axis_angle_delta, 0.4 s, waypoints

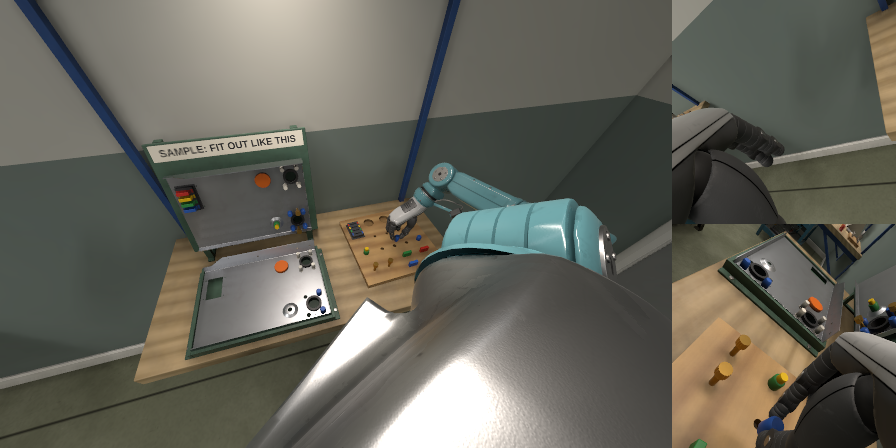R 237 -545 91, 0 0 -100, 63 78 0, 4, tips 15 32 124, 16 58 126, 6 44 69. L 362 302 255, 0 0 -100, -100 0 0, 96, tips 15 12 123, 21 -106 124, 4 -106 125. Base. Head -50 46. Camera 84 -61 633, 45 -53 -72, -76 -65 0

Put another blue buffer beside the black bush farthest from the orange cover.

right position: 3.1 9.0 0.0; rotation: 0.16 -0.10 0.98 6.1; gripper: 0.0; thumb: 0.1 1.4 -0.5; index: 0.2 -1.5 -0.6; middle: 0.0 0.0 -0.4
left position: 0.0 0.0 0.0
base: 0.0 0.0 0.0
